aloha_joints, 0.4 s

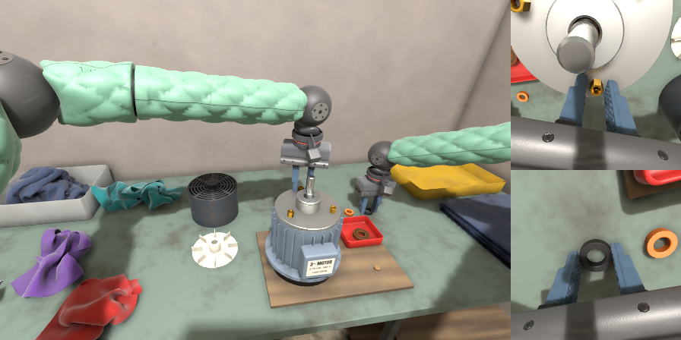R joints -35 107 12 105 98 -63 33, 641 -645 15, 0 0 -100, 23 97 0, 35. L joints 107 -4 -97 92 106 -81 59, 600 -338 207, 0 0 -100, 57 82 0, 21. Torso joints 623. Camera 147 -41 567, 81 -31 -50, -36 -93 0
[1.869, -0.075, -1.695, 1.599, 1.858, -1.419, 1.025, 0.19, -0.613, 1.875, 0.213, 1.826, 1.717, -1.103, 0.575, 0.31, 0.623]

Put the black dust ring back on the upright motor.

[1.940, -0.086, -1.764, 1.597, 1.937, -1.348, 1.902, 0.19, -0.615, 1.875, 0.214, 1.826, 1.717, -1.102, 0.576, 0.00, 0.623]
